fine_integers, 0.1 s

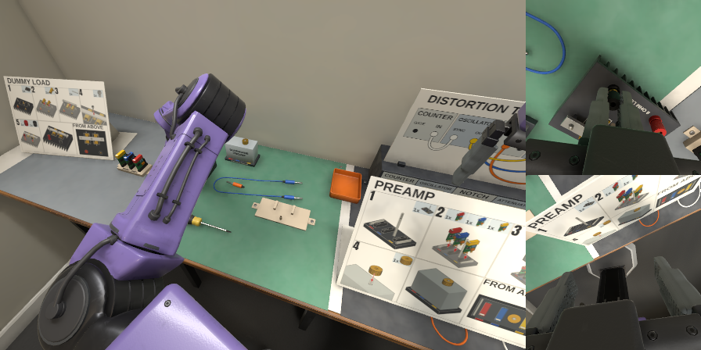R 476 -107 385, 0 0 -100, 0 -100 0, 94. L 420 589 68, 0 0 -100, -70 71 0, 15. Base. Head 36 46. Camera 115 47 623, 56 41 -72, 59 -81 0
47627,-10713,38466,-31411,23,-15,9400,42034,58865,6782,11935,-29040,34,1481,0,0,0,6266,7994

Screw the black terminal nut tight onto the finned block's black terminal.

47663,-10677,38456,-31416,25,-14,9400,42071,58853,6454,12007,-29002,43,0,2,0,4,6263,7993
